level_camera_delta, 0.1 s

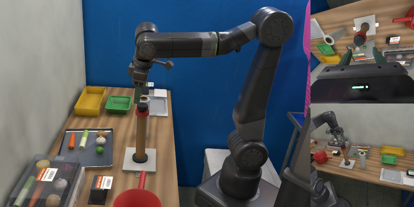R -32 452 950, -9 98 16, -11 15 -98, 64. Base. Camera 762, 3 45 89, 100 -6 0

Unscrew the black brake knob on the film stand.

R510504517486529495501 B500500500
